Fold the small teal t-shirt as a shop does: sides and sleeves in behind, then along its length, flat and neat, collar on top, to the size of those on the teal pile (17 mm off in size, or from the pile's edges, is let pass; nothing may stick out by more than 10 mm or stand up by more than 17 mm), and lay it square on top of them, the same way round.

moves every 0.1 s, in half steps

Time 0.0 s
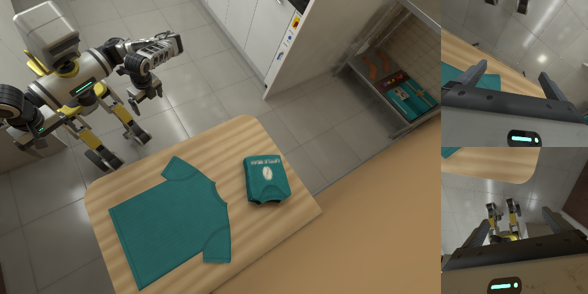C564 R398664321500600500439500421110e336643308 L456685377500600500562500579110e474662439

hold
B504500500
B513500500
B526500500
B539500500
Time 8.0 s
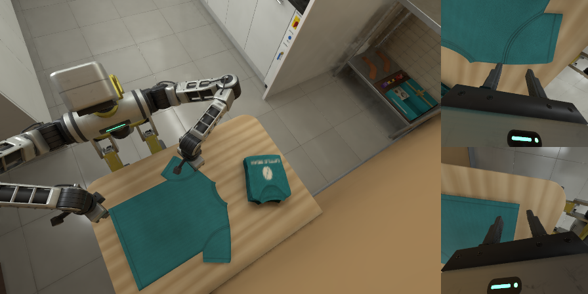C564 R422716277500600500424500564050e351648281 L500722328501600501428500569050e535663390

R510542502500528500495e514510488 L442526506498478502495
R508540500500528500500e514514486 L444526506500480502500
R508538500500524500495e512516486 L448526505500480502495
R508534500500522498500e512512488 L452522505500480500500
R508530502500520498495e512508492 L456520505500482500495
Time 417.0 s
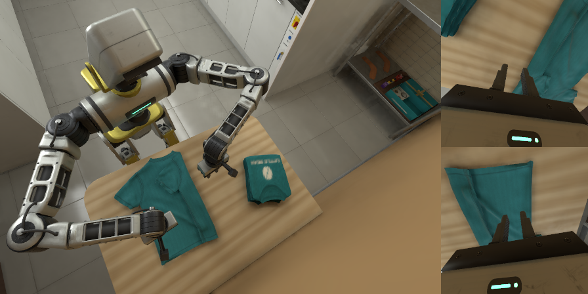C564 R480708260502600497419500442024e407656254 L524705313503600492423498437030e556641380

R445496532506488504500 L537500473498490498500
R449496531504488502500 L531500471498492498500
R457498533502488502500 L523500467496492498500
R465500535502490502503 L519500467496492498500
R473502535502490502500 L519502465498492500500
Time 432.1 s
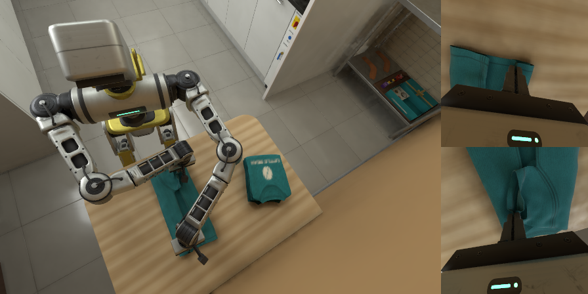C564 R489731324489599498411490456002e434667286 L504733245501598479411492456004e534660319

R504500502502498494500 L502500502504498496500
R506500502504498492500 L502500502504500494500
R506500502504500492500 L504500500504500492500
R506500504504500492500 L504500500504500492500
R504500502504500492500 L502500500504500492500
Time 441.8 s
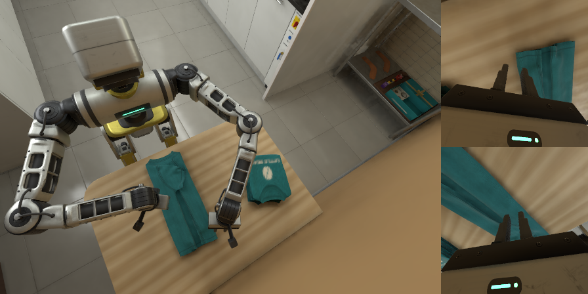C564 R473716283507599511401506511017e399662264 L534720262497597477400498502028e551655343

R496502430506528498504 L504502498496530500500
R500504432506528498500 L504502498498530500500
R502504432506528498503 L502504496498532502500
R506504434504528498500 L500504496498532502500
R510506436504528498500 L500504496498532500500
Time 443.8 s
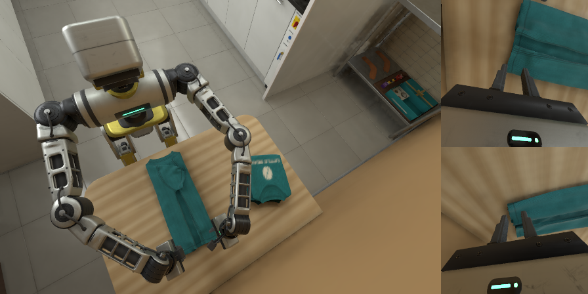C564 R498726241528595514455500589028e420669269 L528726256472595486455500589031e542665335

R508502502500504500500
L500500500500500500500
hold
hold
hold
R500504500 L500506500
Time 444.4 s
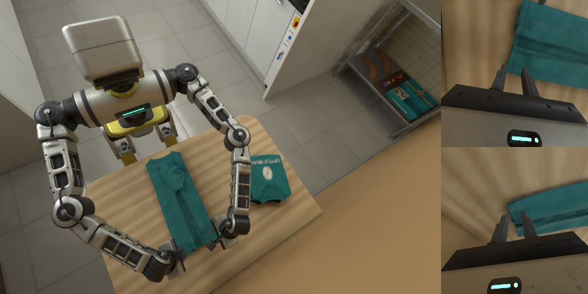C564 R499726241528595514456500590028e421669270 L528726256472595486455500590031e542665335

R502510500 L502510498
R502514500 L502514498
R502516500 L500518498
R502518498500498500500 L500520500
R502520498 L502518498
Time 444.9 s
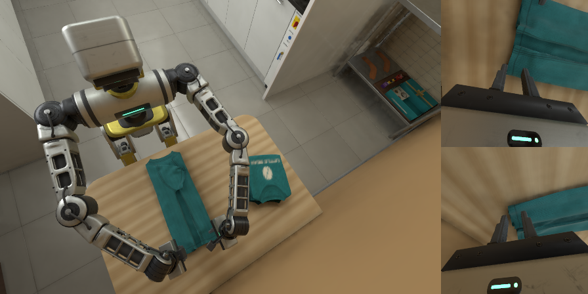C564 R499730241528595514455500589028e423671270 L528730255472595486455500590031e541667334

R502518498 L504518498
R502518500 L502518500
R502514500 L500516500
R500512498 L500512498
L502506498
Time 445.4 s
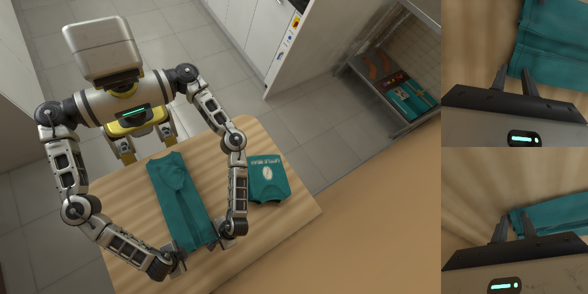C564 R500734241528595514455500589028e424673272 L528735255472595487455500590031e539670333

R500502500
hold
hold
R500502500504500504500 L500500500504500502500
R500502500508500506500 L500500500508500504500
R502502500510500506500 L498502502508500504500
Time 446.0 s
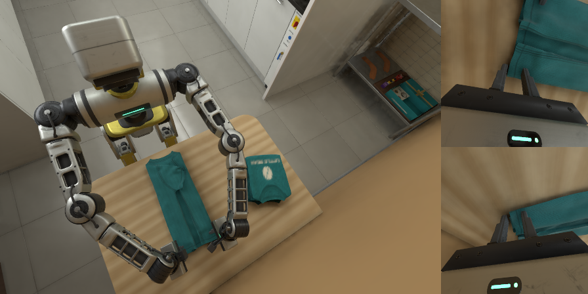C564 R500735241526595517455496589028e428672273 L529735255471595489455496589031e537670331

R500500500510500504500 L498502502508500504500
L500500500506500504500
R500500500
R500500500500500502500
hold
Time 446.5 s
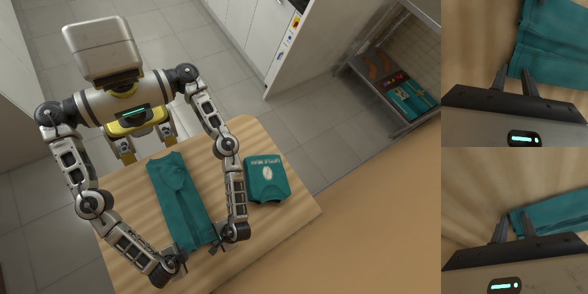C564 R500735241524595522455491589028e433672276 L528735255469595493456492589031e532670328

hold
R500502500
R500504500 L498504500
R502506502 L498506500
R502508502 L498508500
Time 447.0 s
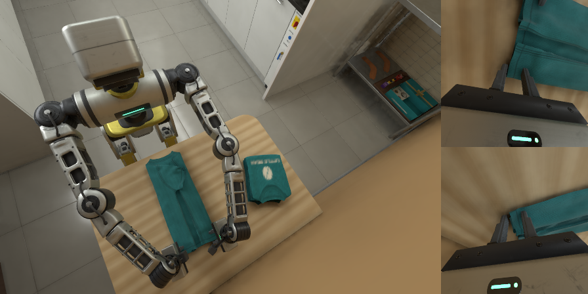C564 R500735241523595521455491589028e434672277 L528735255469595493455492589031e532670328

R502508502 L498508500
R502508502 L496508500
L496508498
L498510498
hold
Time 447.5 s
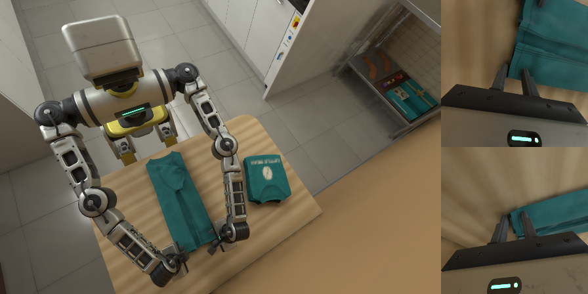C564 R500736241523595521455491589028e435672277 L528736255469595493455492589030e531671328

hold
R500508502500500500496 L498508500500500500495
R500508504 L496508502
R498506506502500500495 L496508504500500500495
R496508508 L496508506
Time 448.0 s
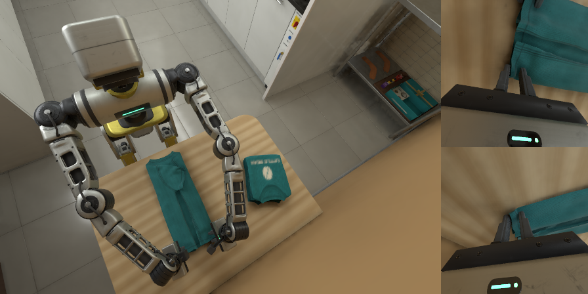C564 R500736242524595521455492589019e433672276 L527736255469595493455492589020e533671329

R496508506502500500497 L498508506500500500496
R496508506 L498508506
R498508504500500500496 L498510504500500500496
R498508506 L498510506
R498510504500500500497 L498510506502500500497
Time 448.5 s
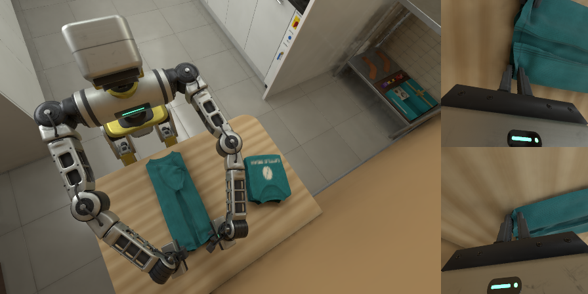C564 R500736243524595521455492589012e430673274 L527736257469595492455492589012e536671331

R496510504 L498510506
R496510504502500502495 L498510506500500500495
R496510506502500502495 L498508506500500500495
L500510504
hold
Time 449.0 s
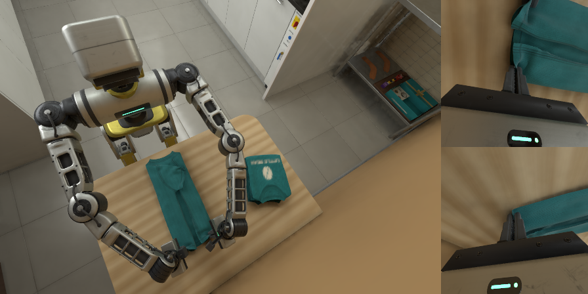C564 R499736244524595521455492589004e428673274 L526736257469595492455492589004e537671332

hold
R498508502 L500510502502500500490
hold
hold
R496498502 L498500504
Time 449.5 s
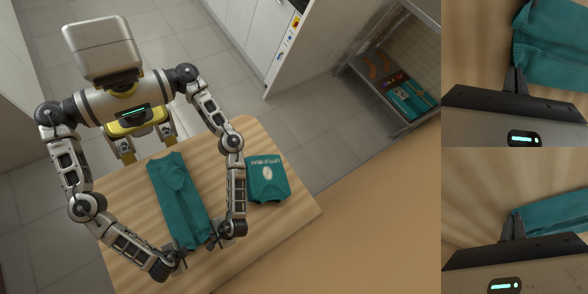C564 R499736244524595521455491589004e428673274 L526736257469595493455492589003e537671332

R496488504 L498488506502502500500
R496480504500502500500 L498478506
R496474506 L498474504502500500500
R498474504 L498474504
R498474504 L498474504
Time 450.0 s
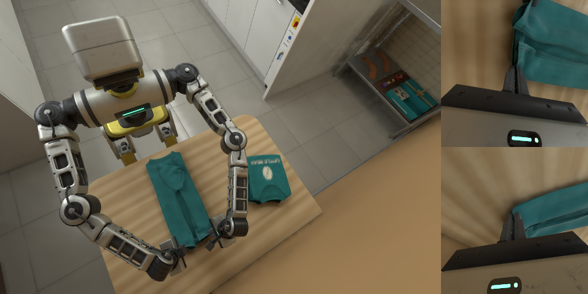C564 R498731245524595521456491589003e424671271 L526731259469595494456491589003e540668333

R498474504 L498476504
R498478504 L498476504
R498486502
L500496502
R500500500
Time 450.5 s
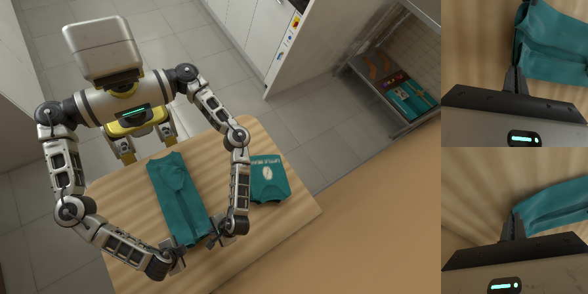C564 R498726246524595521456491589003e422669270 L525726260469595494456491589003e542666334

hold
R500500502 L500498500
R498492508498500498500 L498490504496500498500
R494482514496500498500 L496480510494500496500
R492476516496500498500 L496476516494500496500
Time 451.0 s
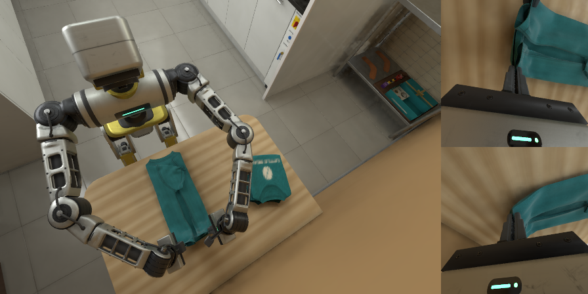C564 R497724248525595520456493589003e419668269 L525724261470595492456493589003e545664337

R492478514496500498500 L496476516494500498500
R494478512496500496500 L496478516494500498500
R494478514494500496500 L496476516496500498500
R492476516 L496476516496500498500
R492478514496500498500 L496478514496500498500
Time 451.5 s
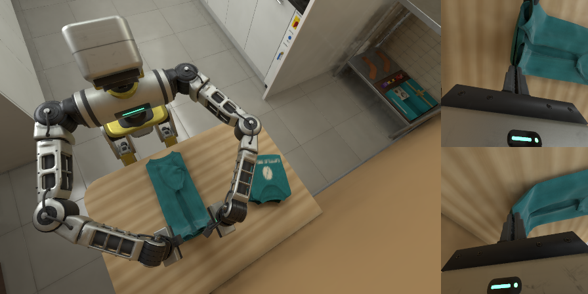C564 R495717252527595515456499590003e412666266 L523716266472595487456499590003e551661343

R496486508 L496488508
L498496502
hold
hold
hold
B494500500
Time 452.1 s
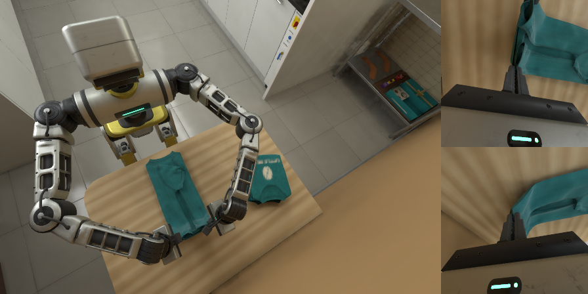C564 R495715253528595514456500590003e411665266 L523715267472595486456500590003e552660345

B483500500
B470500500
B459500500
B450500500
B443500500
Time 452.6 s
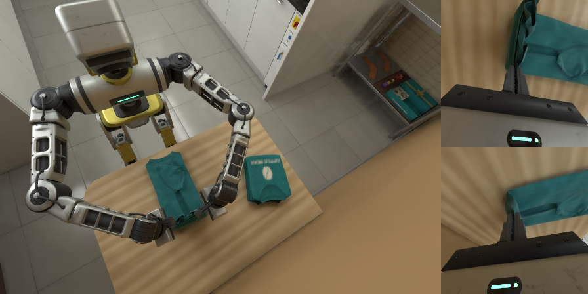C564 R487716268527595514456499590003e402665282 L515716282472595487456500590003e544660360

B439500500
B437500500
B438500500
B440500500
B445500500
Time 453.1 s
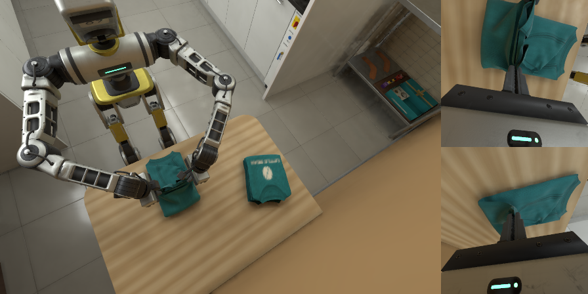C564 R471715299528595514456500590003e386665312 L499715313472595486456500590003e528660391

B453500500
B462500500
B473500500
B485500500
hold
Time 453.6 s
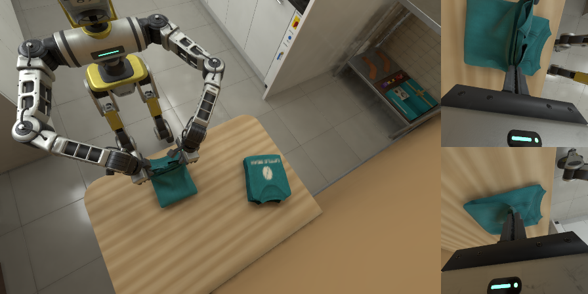C564 R462715316528595514456500590003e377665329 L490715329473595486456500590003e519660407

hold
hold
hold
hold
hold
